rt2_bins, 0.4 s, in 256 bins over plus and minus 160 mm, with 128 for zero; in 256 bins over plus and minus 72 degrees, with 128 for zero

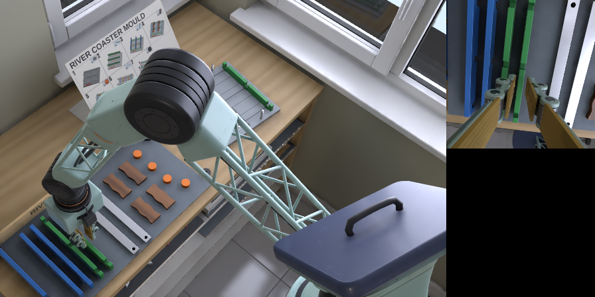R 673 267 885, 0 0 -100, -1 -100 0, 21. Camera 72 567 2289, 30 -47 -83, -76 -65 9

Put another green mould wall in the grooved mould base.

0 128 127 113 128 128 128 225
